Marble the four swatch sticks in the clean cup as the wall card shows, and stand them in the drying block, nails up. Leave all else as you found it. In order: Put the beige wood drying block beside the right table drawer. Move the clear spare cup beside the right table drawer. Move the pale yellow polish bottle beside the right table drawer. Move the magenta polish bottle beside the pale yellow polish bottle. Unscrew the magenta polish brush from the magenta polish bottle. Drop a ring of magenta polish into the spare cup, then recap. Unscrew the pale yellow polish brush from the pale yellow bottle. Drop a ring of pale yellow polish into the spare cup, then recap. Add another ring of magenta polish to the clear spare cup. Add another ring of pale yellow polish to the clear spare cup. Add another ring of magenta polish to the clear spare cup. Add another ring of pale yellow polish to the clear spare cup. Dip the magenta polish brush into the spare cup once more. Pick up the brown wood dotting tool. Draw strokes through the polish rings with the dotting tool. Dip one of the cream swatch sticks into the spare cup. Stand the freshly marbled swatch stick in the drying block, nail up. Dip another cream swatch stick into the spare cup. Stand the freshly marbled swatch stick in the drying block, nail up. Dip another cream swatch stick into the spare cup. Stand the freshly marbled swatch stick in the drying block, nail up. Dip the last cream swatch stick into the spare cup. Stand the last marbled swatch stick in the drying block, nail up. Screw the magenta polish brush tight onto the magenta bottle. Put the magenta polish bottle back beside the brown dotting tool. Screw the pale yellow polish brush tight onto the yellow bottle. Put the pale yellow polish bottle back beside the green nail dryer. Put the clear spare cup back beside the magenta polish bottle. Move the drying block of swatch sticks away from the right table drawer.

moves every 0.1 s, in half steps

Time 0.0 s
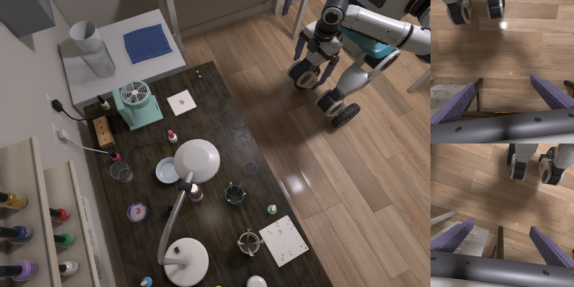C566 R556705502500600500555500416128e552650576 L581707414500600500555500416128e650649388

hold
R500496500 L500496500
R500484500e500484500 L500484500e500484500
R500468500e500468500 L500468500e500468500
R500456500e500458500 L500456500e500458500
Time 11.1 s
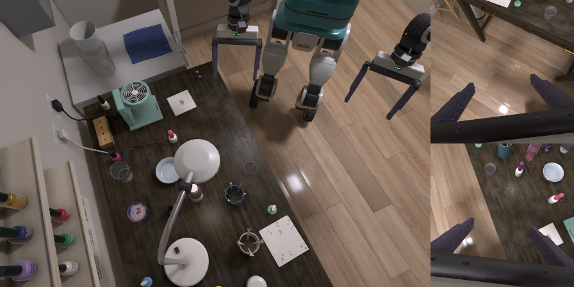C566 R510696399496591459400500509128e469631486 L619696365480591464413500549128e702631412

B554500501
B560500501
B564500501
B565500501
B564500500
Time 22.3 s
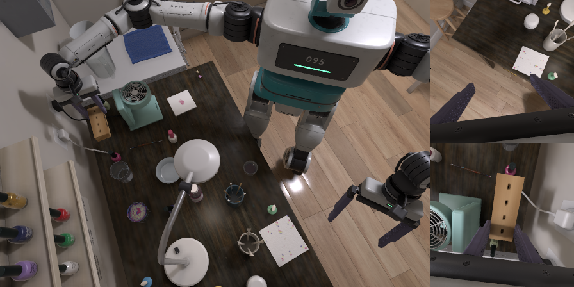C566 R382712375499600500408499461049e435646428 L590696269481592465412500548128e673631318

R545426474
R551432473
R556438468
R564448463
R570458461
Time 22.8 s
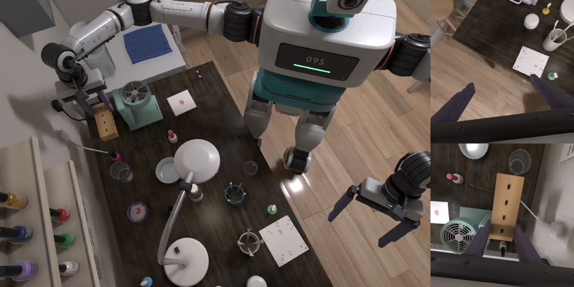C566 R397696366499600500408499461049e436645429 L590696269481592465412500548128e673631318

R573468458
R577478456
R579488455
R579496455
R579500455e499488480
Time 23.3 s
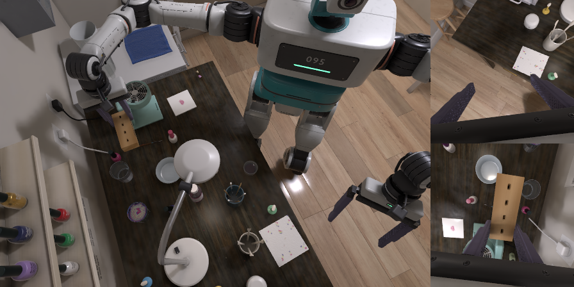C566 R418692354499600500408499461049e435644426 L590696269481591465412500548128e673631318

R579500455e499486476
R579498455e498484472
R579498457
R575498458
R572500460
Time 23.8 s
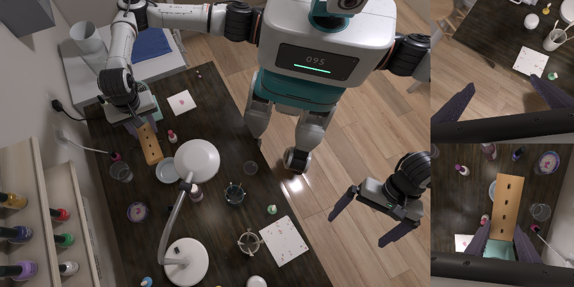C566 R439692343499600500408500461049e435640417 L590696269481591465412500548128e673631318

R564500463
R556500468
R545498474
R536498479
R526500486
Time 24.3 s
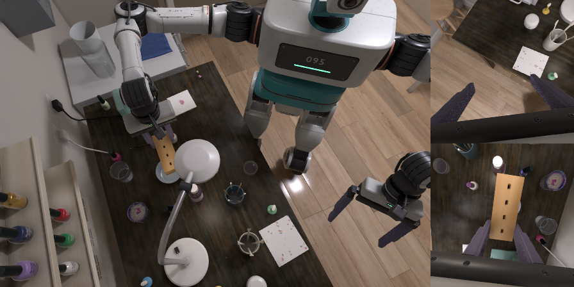C566 R452692336500600500408500461049e435637408 L590696269481591465412500548128e673631318

R517500492
R507498495
hold
hold
R500500500
B498500499
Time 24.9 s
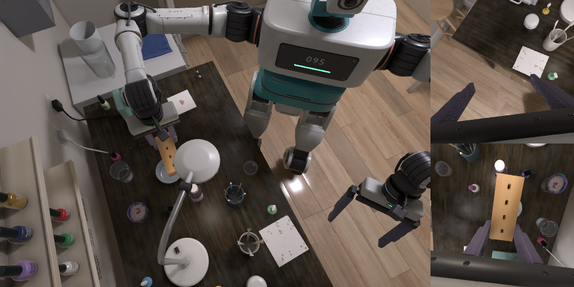C566 R454692335500600500408500461049e435637406 L590696269481591465412500548128e674631318

B490500492
B476500479
B463501468
R499496508 L499496506 B460501466
B467501473
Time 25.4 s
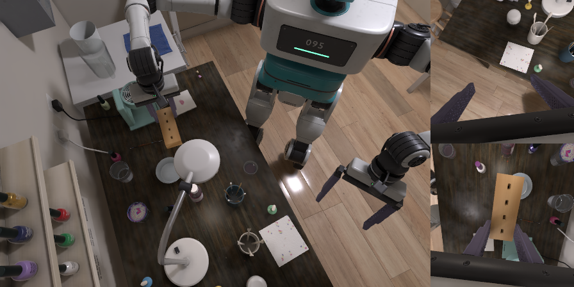C566 R453691362500600500405500470049e440637431 L582696283477591466417500556128e670631323

R499500496 B483501485
R501502492 L501504494 B489500493
B481500492
B466500486
B456501481
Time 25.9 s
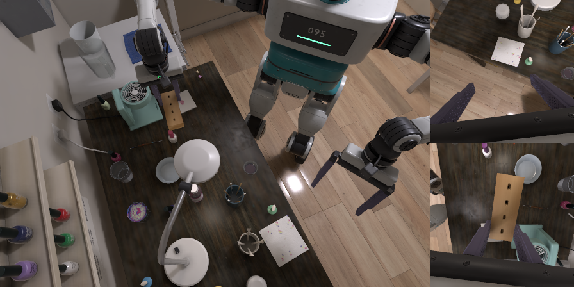C566 R455692378500600501403500474049e445637448 L581696294476592468420500560128e670631330

B456501481
B465501485
L500502498 B482500493
hold
hold
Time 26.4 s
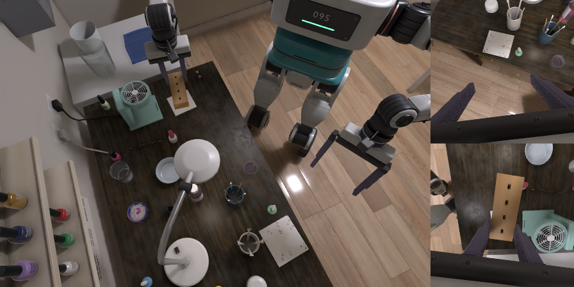C566 R459692394500600500403500478049e453637468 L581696306475591468422500563128e672631340

hold
hold
R500498502
hold
hold
R503506496
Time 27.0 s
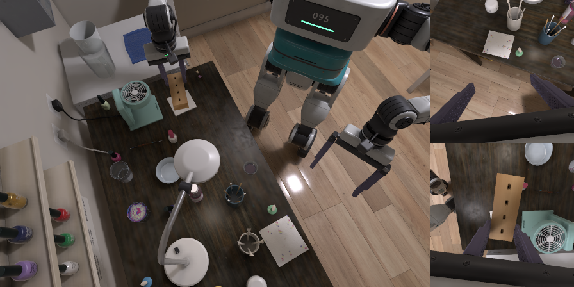C566 R459692394500600500403500478049e453637467 L581696305475591468422500563128e672631340

R506516487500498500500
R509530479500496500500
R512540470500494500500
R517554461498492500500
R518562453498492500500
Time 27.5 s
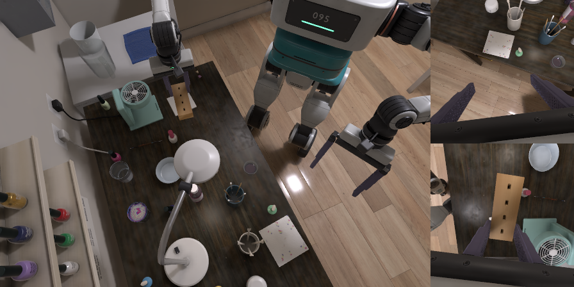C566 R461699388500600501403500474049e452639461 L581696305475591468422500563128e672631340

R522568449498492500500
R521570447498492500500
R522570449498492500500
R522570449498490500500e509514442
R522568449498490500500
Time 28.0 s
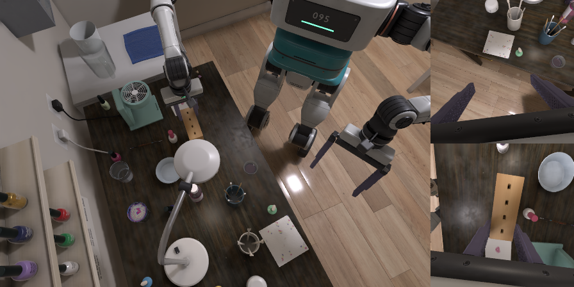C566 R467721373500600500406500466049e453643446 L581696305475591468422500563128e672631340

R520562453498492500500
R515558464500494500500
R511552472
R506548485498498500500
R503544496
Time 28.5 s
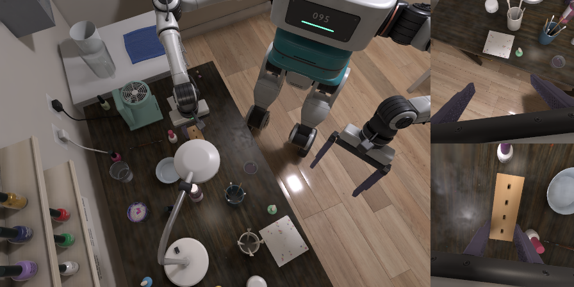C566 R471736364499600501408500461049e457649435 L581696305475591468422500563128e672631340

R500536500
R500528500
R500520500
R500514500
hold
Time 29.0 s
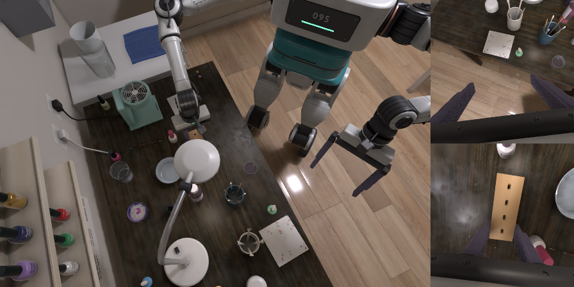C566 R471744364499600500408500461049e457653434 L581696305475591468422500563128e672631340

R500502498500500500519
hold
R500500500
hold
hold
hold
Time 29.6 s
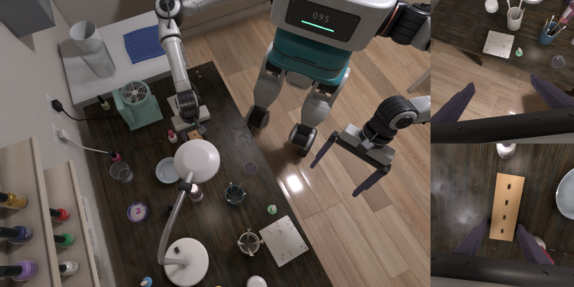C566 R471744364500600500408500461068e457653434 L581696305475591468422500563128e672631340

R500486500
R500468500
R500446500
R498432500498502500500
R483430490492512503500
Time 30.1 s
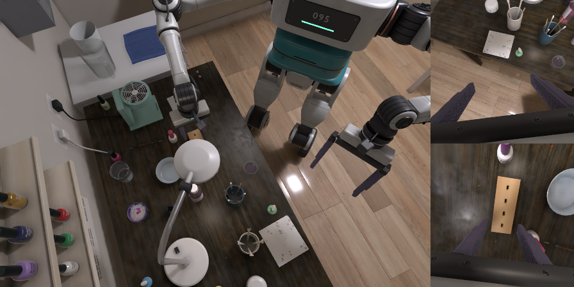C566 R471736364499600500408499461068e456649436 L581696305475591468422500563128e672631340

R461436479485524510518
R426454461470544518500
R400472446456560520500e490488536
R385484440448566517500
R381490437444564515500
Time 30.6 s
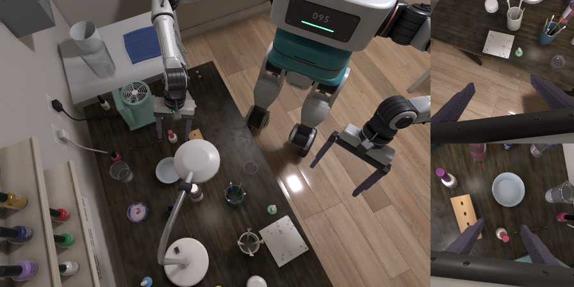C566 R450722353480594473402481507086e454645444 L581696305475591468422500563128e672631340

R379492437439562512500
R379492441439560510500
R388492446442552505500
R403496450448540503500
R426506457462526503500
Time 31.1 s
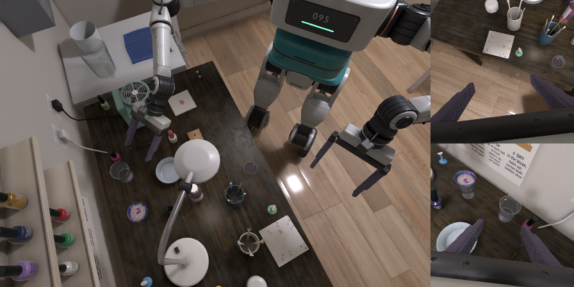C566 R420720337453570446421494562086e454653446 L581696305475591468422500563128e672631340

R447518465478514503500
R468522474
R484518482
R495508491
hold
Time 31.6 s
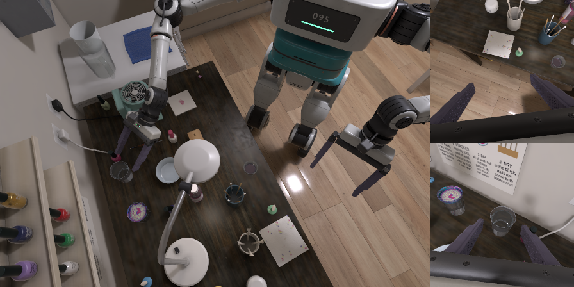C566 R411724331449564443426500567086e455658441 L581696305475591468422500563128e672631340

hold
R493510493
R484520484e509504475
R479530475
R474532471
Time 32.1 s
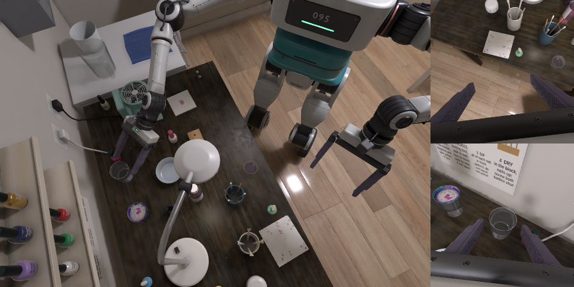C566 R408728328449564443425500567086e457659436 L581696305475591468422500563128e672631340

R474534471
R474530473
R481524478
R486516484
R493510493
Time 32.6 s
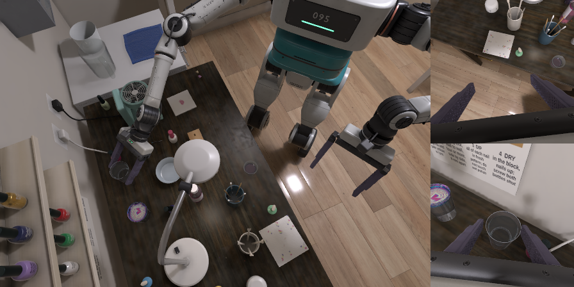C566 R403735321449564443425500567086e463665425 L581696305475591468422500563128e672631340

R498502498498500500497
R498498500498500500496
hold
R500500500
R500500500500500500497
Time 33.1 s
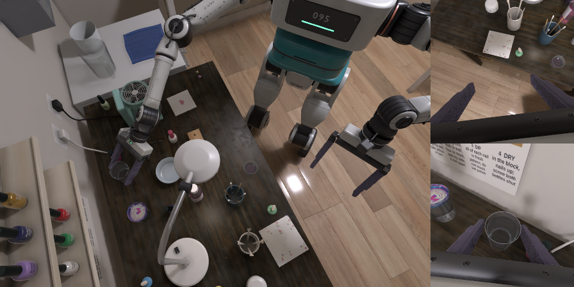C566 R402735321449564442425500567082e464665425 L581696305475591468422500563128e672631340

hold
R500500500500500500497
hold
R500500500500500500497
hold
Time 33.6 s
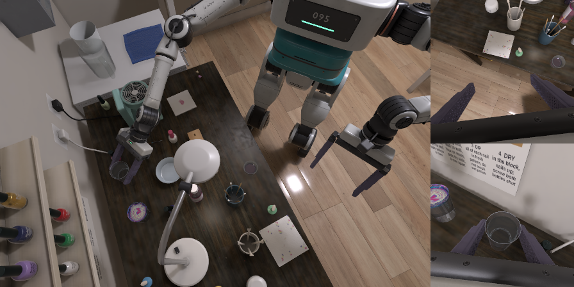C566 R402735321449564442425500567073e464665425 L581696305475591468422500563128e672631340

R500500500500500500497
hold
R500500500500500500497
hold
R500500500500500500497
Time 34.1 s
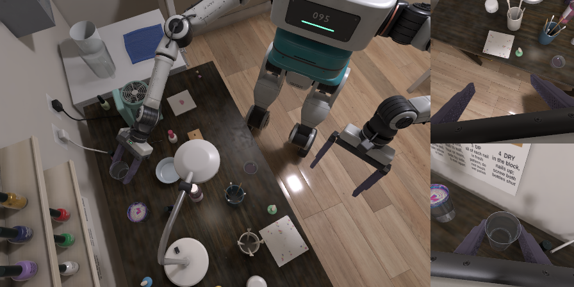C566 R402735321449564442425500566067e464665425 L581696305475591468422500563128e672631340

hold
hold
R500490500500500500497
R500478500
R500460500
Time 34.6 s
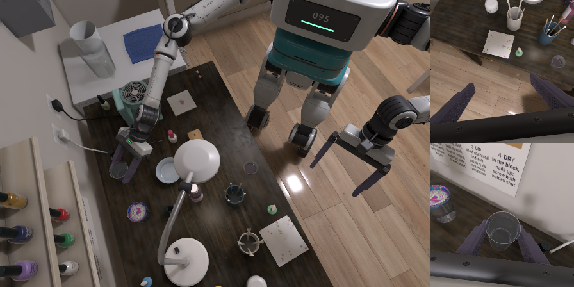C566 R402733321449564443425500567063e463664425 L581696305475592469422500563128e672631340

R504450503
R509442509500496500500
R516440516500490500500
R527436525500482500500e470456560
R541434535500476500500
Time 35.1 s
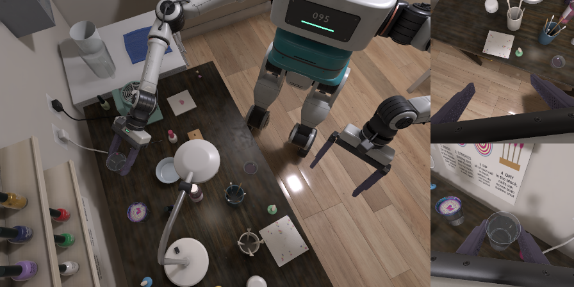C566 R406718324453564439421500561063e457655436 L581696305475592469422500563128e672631340

R552438544500472500500
R559446549500468498500
R565456552500464498500
R571462553500460500500
R577468552500458500500
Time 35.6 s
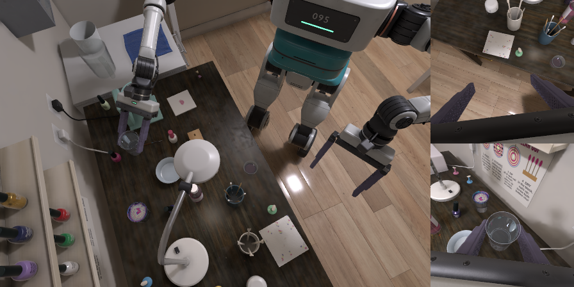C566 R422705338474564428406500534063e452648460 L581696305475591469422500563128e672631340

R581476552500458500500
R583480552500456500500
R585484551500454500500
R588492553500454500500
R588496553500454498500
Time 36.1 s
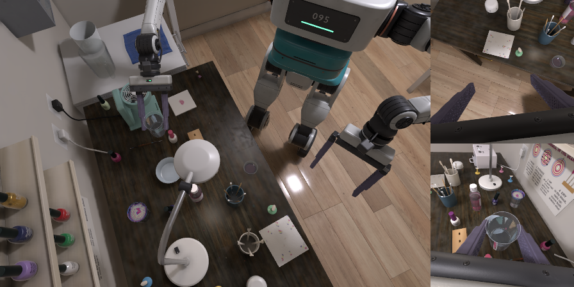C566 R445700352504564423400499494063e453648478 L581696305475592469422500563128e672631340

R588500553500454498500
R588504553500454500500
R588508555500454500500
R588514555500454500500
R586518553500454500500
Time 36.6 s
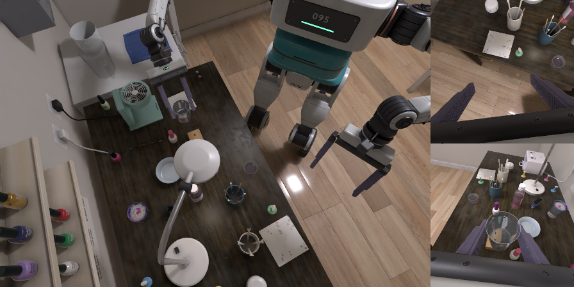C566 R466701366532564430409499458063e456649487 L581696305475591469422500563128e672631340

R584522554502454498500
R584526554502456498500
R580532554500460500500
R576540555500462500500
R571546551500464500500e495500491
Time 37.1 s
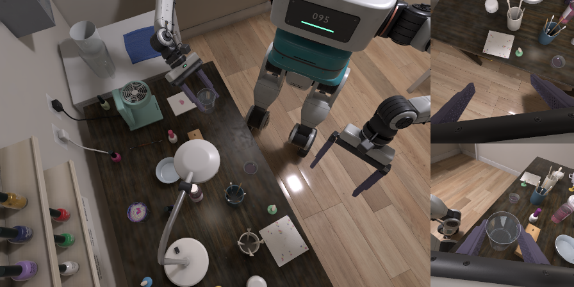C566 R490709382559564450436499423063e457650489 L581696305475591468422500563128e672631340

R560554543500468500500e494502487
R549560536500476500500e493508481
R536560528502482500500e493510481
R525554519502488500500
R513550510500492500500
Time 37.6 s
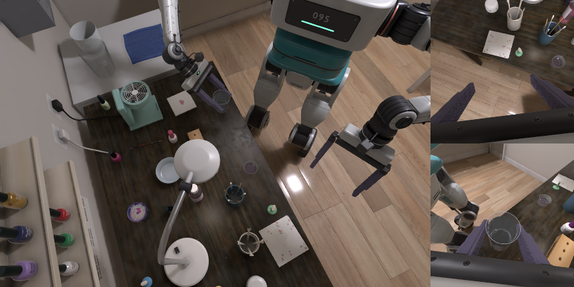C566 R502725391568564464454500411063e455651484 L581696305475591468422500563128e672631340

R505548505
R502538502
R500528500
R500520500
R498514500
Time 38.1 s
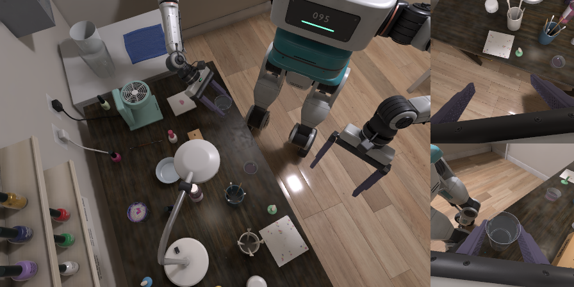C566 R503735391569564465455500411063e454654480 L581696305475591468422500563128e672631340

R498508500
R500504500500500500523
hold
hold
hold
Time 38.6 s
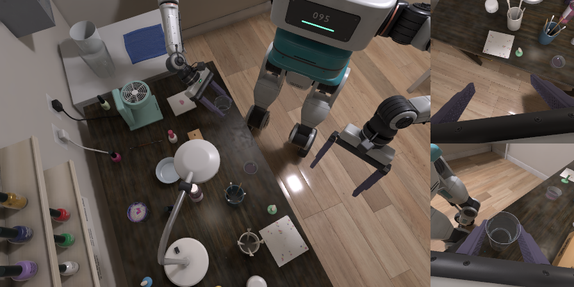C566 R503735391569564465455500411063e454654480 L581696305475591468422500563128e672631340

hold
hold
hold
hold
hold
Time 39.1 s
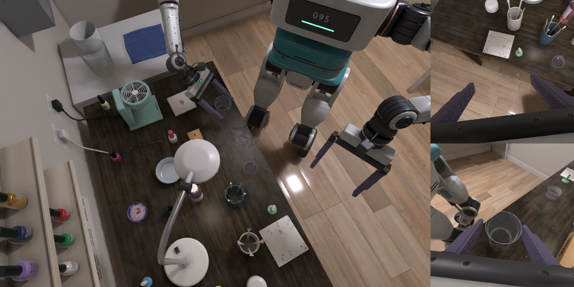C566 R503736391568564465455499411086e454655480 L581696305475591468422500563128e672631340

hold
hold
hold
hold
hold
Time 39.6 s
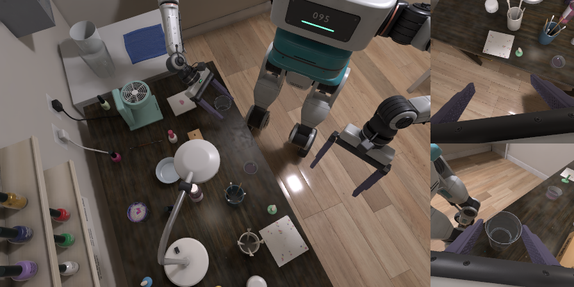C566 R503736391568564465455499411086e454655480 L581696305475591468422500563128e672631340

hold
hold
hold
hold
hold
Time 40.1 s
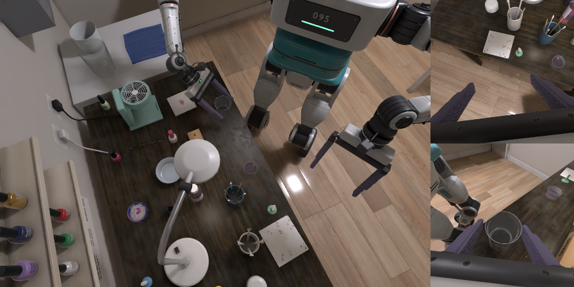C566 R503736391568564465455499411086e454655480 L581696305475591468422500563128e672631340

hold
hold
hold
hold
hold
